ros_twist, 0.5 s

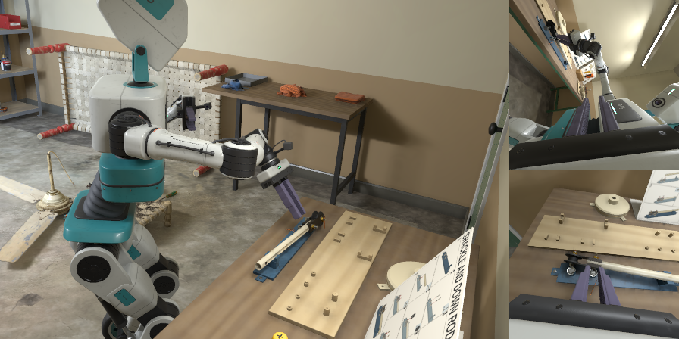R 544 -221 70, 49 -43 -76, -65 -76 0, 19. L 232 149 239, 5 -100 0, -1 0 100, 24. Base. Camera 168 -1369 701, 18 91 -38, 98 -17 6

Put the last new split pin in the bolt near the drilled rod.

right_twist: {linear: {x: -0.001, y: -0.006, z: 0.057}, angular: {x: 0.01, y: 0.40, z: 0.34}}
right_gripper: {position: 0.039}
left_twist: {linear: {x: 0.000, y: 0.000, z: 0.000}, angular: {x: 0.00, y: 0.00, z: 0.00}}
left_gripper: {position: 0.024}
cmd_vel: {linear: {x: 0.000, y: 0.000}, angular: {z: 0.000}}
